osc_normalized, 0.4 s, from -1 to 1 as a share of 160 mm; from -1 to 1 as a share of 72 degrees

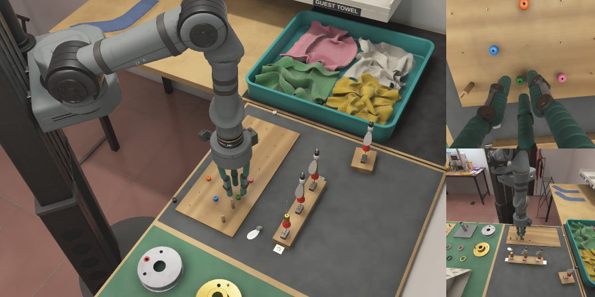R 374 -238 854, 0 0 -100, 22 97 0, 28. Base. Camera 185 -996 1908, 14 64 -75, 95 -31 -9

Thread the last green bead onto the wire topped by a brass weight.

[0.001, -0.006, -0.045, 0.000, 0.000, 0.000, 0.57, 0.000, 0.000, 0.000]
